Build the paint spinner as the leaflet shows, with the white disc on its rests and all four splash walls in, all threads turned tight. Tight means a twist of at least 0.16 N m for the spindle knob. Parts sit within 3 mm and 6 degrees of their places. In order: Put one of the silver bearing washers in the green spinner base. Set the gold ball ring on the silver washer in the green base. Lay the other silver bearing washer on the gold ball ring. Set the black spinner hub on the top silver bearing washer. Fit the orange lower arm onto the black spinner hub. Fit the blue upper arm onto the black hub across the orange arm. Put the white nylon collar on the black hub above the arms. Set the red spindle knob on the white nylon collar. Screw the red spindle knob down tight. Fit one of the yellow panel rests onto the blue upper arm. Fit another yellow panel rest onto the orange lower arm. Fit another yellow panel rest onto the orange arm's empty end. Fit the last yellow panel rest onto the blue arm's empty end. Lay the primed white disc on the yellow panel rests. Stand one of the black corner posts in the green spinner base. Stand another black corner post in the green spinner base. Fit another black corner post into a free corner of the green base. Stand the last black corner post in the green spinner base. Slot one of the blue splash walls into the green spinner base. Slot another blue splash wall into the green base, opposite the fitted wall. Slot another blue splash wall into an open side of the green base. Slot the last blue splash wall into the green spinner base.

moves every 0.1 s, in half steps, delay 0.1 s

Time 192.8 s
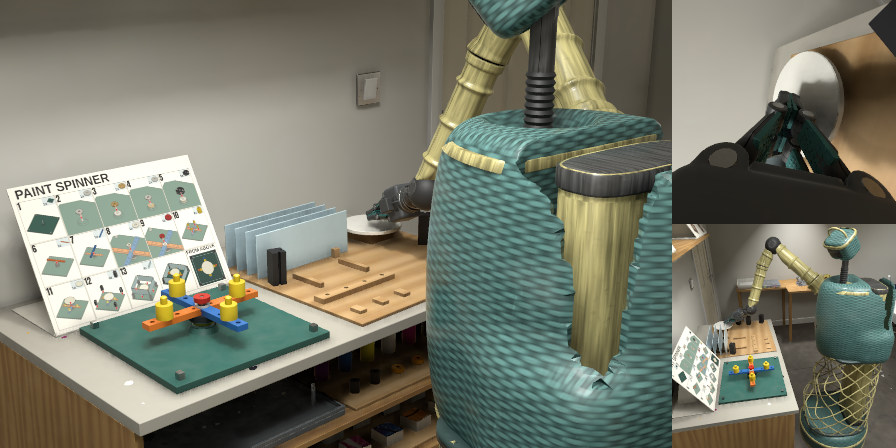C517 R526661805456544578521590462003e597528735

R531474442
R534486435e517472478
R533498440
R521510459
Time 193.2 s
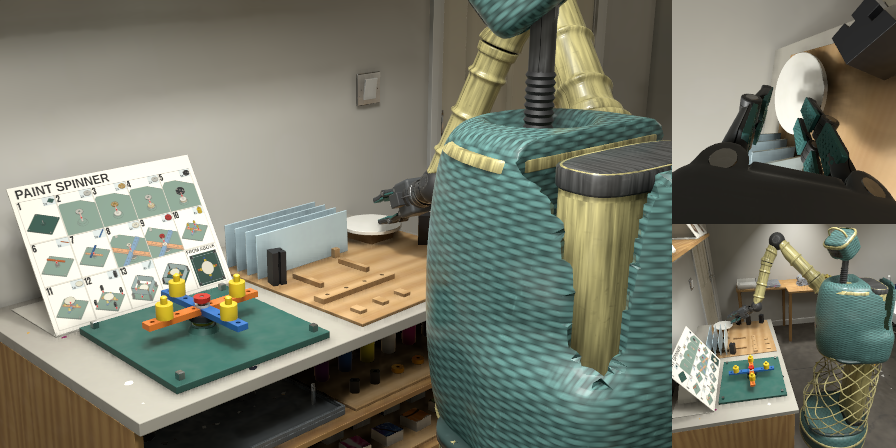C517 R532656794456544578521590462040e602521730

R512516480
R505514491
R504504498
R500498498
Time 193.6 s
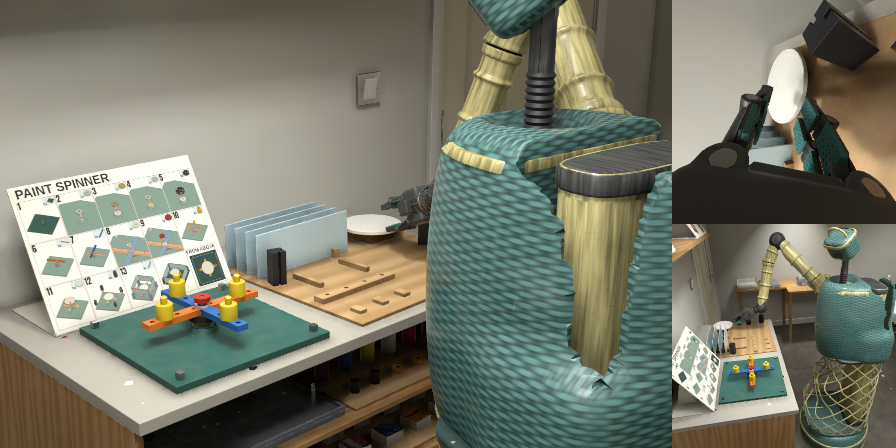C517 R535659788456544578521590461040e603522730

hold
R498500500
hold
hold
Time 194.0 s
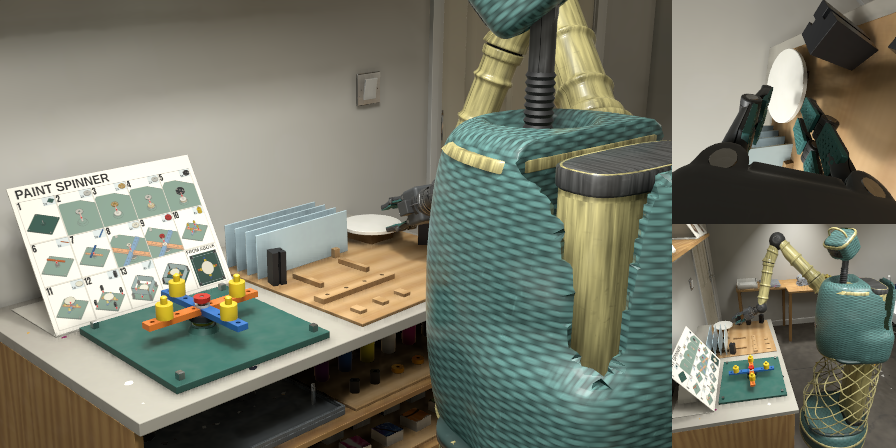C517 R535659788456544578521590462040e603522730

hold
R492522513
R485542526
R484544530
